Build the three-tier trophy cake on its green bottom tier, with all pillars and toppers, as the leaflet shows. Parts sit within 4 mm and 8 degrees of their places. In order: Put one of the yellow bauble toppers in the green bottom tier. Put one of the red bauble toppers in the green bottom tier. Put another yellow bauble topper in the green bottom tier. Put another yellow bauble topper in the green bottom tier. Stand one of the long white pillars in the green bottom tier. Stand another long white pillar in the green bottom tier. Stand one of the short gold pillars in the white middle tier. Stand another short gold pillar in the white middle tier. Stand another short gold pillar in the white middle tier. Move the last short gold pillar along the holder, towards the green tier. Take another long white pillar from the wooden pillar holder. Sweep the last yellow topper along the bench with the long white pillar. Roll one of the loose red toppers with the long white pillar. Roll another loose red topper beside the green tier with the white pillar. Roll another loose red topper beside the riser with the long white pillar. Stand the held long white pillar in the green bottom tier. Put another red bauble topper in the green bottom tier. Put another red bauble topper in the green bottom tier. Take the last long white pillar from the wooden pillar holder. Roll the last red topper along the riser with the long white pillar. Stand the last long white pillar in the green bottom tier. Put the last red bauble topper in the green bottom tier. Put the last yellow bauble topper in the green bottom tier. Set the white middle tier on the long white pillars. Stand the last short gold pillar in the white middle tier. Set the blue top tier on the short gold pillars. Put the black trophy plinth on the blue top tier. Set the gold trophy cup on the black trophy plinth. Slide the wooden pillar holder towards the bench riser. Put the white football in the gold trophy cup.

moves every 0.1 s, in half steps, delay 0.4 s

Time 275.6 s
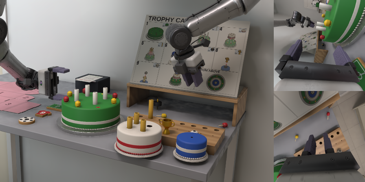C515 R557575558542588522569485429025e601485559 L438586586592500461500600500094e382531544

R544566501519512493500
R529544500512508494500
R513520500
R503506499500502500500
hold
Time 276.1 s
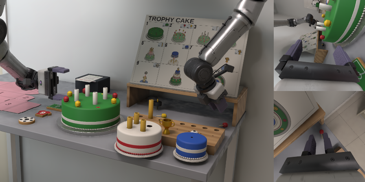C515 R579596559554577534555498417025e597492558 L438586586592500461500600500094e382532544

hold
hold
R507516503
R515532510501502498500
R517536515
R516532512
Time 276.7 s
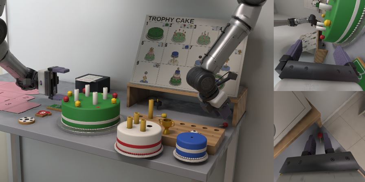C515 R581601559557575535553500415025e594495556 L438586586592500461500600500094e382532544

R517526510
R514520509
R506510505
hold
R502500501
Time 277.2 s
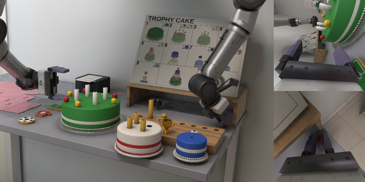C515 R585607561558574535552500415025e591499557 L438586586592500461500600500094e382532544

R502500501500500500497
hold
hold
hold
R500500500500500500497
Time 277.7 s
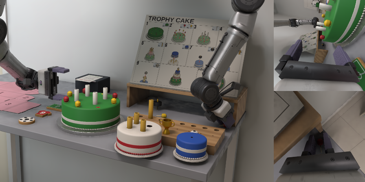C515 R587610562557574535552500415025e590501557 L438586586592500461500600500094e382532544

hold
R500500500500500500497
hold
R500500500500500500497
hold
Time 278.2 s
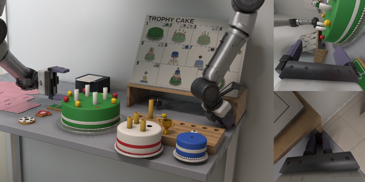C515 R587610562557574535552500415019e590501557 L438586586592500461500600500094e382532544

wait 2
R485478490
R468458483500502500500
R456454481500512500500
R446464488500526500500
R433480497500544500500
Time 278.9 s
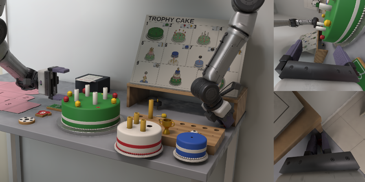C515 R587610562557574535552500415016e590501557 L438586586592500461500600500094e382532544

R424498506500562500500
R415508511500572500500
R411510511500576500500
R410508508500576500500
R413510510500570500500
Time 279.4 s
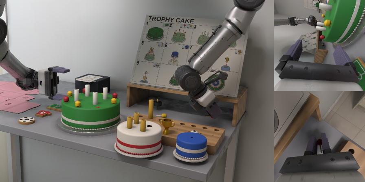C515 R572601559564574520530500405016e590498553 L438586586592500461500600500094e382532544

R432516508500554500500
R455526505500538500500
R479530501500520500500
R493532501500508500509
R500520500
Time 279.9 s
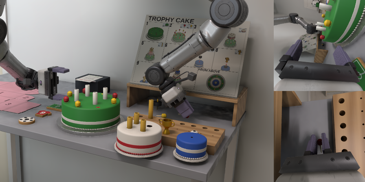C515 R549603562562574476464500407016e574510546 L438586586592500461500600500094e382532544

hold
hold
hold
R500500500
hold
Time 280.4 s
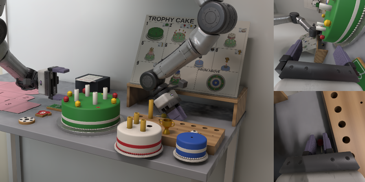C515 R545610562559574467452500412025e565516546 L438586586592500461500600500094e382532544

hold
R500478500503500504500
R499460502506500510500
R502470501514500522500e550460488
R503494499520500536500e555452491
R504504497526500548500
R504506497530500554500
R503506499530498554500
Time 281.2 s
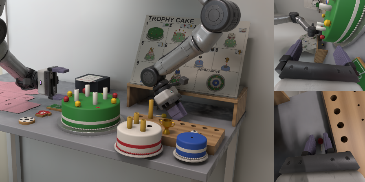C515 R545606562556577469452500412025e568513544 L438586586592500461500600500094e382532544

R500506500526500548500
R497506501520500536500
R498504499513500524500
R497502501506500512500
hold
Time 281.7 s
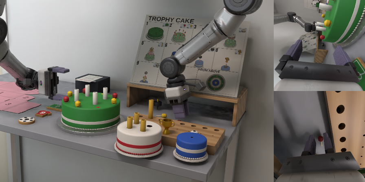C515 R546606562519598490452500412025e584499542 L438586586592500461500600500094e382531544

hold
hold
hold
hold
R501514498
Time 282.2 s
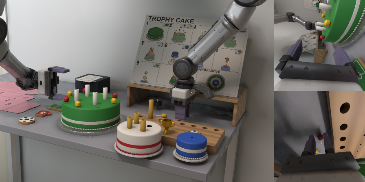C515 R545606562500600500452500412025e588494542 L438586586592500461500600500094e382531544

R501530498
R501532498
R500524500
R501514498
hold
hold
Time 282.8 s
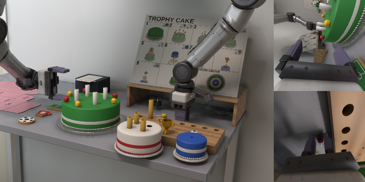C515 R545611562500600500452500412025e586496542 L438586586592500461500600500094e382531544

R499500502502500501497
R500500500502500501496
hold
hold
R499500502500500500497
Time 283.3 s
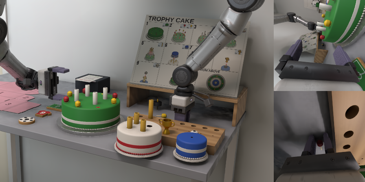C515 R545613562500600500452500412025e585498543 L438586586592500461500600500094e382531544

hold
R500500500500500500497
hold
hold
hold
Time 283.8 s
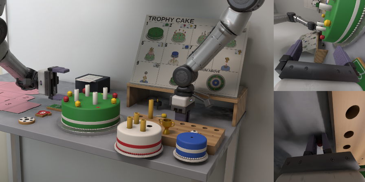C515 R545613562500600501452501412018e585498542 L438586586592500461500600500094e382531544

R500474500
R497452501500498500500
R483452508500490500500
R461466517500480500500
R427472528500464500500
R403472536500452500500
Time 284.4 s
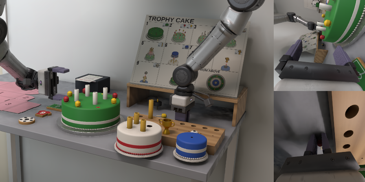C515 R545611562500600501452501412017e585496542 L438586586592500461500600500094e382531544

R389470543500446500500
R384468545500442500500
R382468544500440500500
R382468544499442502500
R382468544497442501500
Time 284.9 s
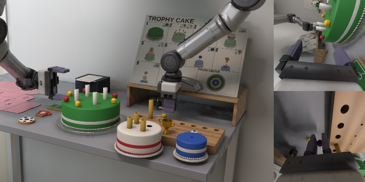C515 R531601567500600501475501403017e586498546 L438586586592500461500600500094e382531544

R381468546498440499500
R381468546500440500500
R382468544500442500500
R382468544500442500500
R381466546499442502500
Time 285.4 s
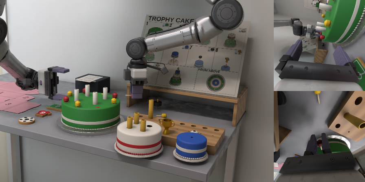C515 R500592578500600500529500404017e574516559 L438586586592500461500600500094e382531544

R384468545499442502500
R386468544500444500500
R397474535500458500500
R412482527500474500500e413510534
R432488518500488500500
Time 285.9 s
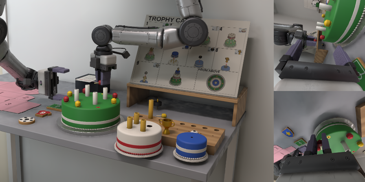C515 R468584590500600500575500433017e549532577 L438586586592500461500600500094e382531544

R445486514
R466478506
R483470499
R493468488499500502500
R492472481
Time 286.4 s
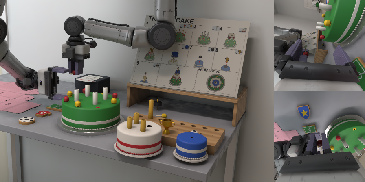C515 R443578598500600500592500461017e524536590 L438586586592500461500600500094e382531544

R496482480
R503492484
R527498486
R546498482500502500500
R547498467500512500500
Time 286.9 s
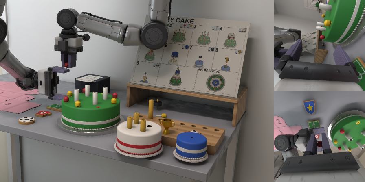C515 R437571597500600500592500462017e518536590 L438586586592500461500600500094e382531544

R532498447500524500500
R513498417500542500500
R503500395498558499500
R513500380498566499500e512476371
R527500378501566498500
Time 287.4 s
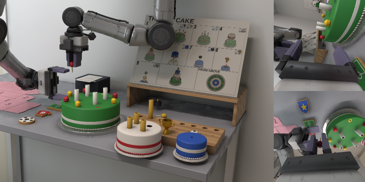C515 R445569592499600500591501458017e525536586 L438586586592500461500600500094e382531544

R545500377501564498500
R556500382500560500500
R559500389500556500500
R558502397500556500500
R557516421500560500500
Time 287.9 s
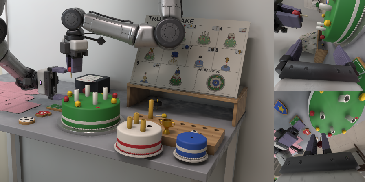C515 R449569564500600500559500419017e530531557 L438586586592500461500600500094e382531544

R559530450500566500500
R559548488500570500500
R554558512500566500500
R536556517500546500500
R517544510500522500500
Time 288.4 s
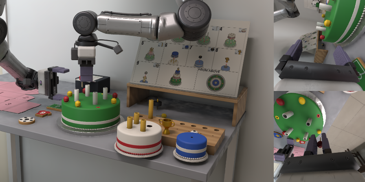C515 R464570537500600500508500400017e546517533 L438586585592500461500600500094e382531544

R505524504500508500500
hold
R500500500
hold
hold
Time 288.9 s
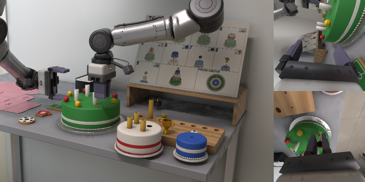C515 R476583537500600500462500407017e553511529 L438586586592500461500600500094e382531544

hold
R500502500503500499500
R499504502505500498500
R497508501507500499500
R498510499
R500512500503500499500
R502510501
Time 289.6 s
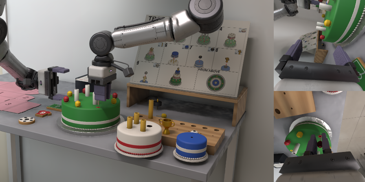C515 R476585537500600501461501408017e553512530 L438586586592500461500600500094e382531544

R500506500
hold
hold
R500500500
R500502500
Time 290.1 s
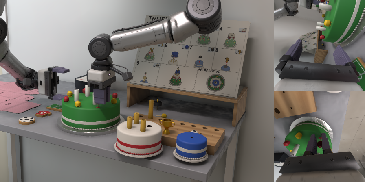C515 R476587537501600504461504408017e551512530 L438586586592500461500600500094e382531544

R500516500
R500528500500500500508
R500520500
R500506500
hold
hold
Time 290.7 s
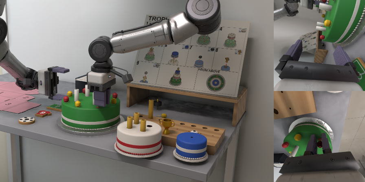C515 R476590537501600504461504408017e551513530 L438586586592500461500600500094e382531544

hold
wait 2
R503478504501496498500
R511456510500492496500
R532448522502480487500e528496511
R556456540503466479500
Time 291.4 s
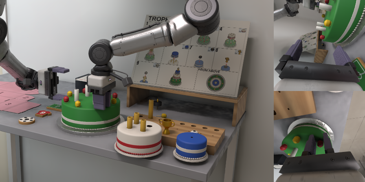C515 R476591537501600504461504408025e550513531 L438586586592500461500600500094e382531544

R577470561502462477500
R594484573500466478500
R601494581500470482500
R603500582500472482503
R603508582500472482500
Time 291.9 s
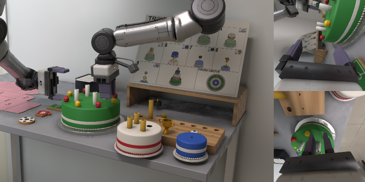C515 R482582542508599506475508403025e556512533 L438586586592500461500600500094e382531544

R599518580498472481500
R592540572496472480500
R581564563496470480503
R561582549496472480500
R545588537495476482500
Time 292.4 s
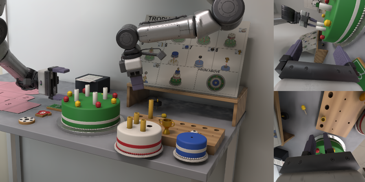C515 R508580563523597510505509401025e574511549 L438586586592500461500600500094e382531544

R527570522497482488500
R516544512497488492500
R507522503
hold
hold
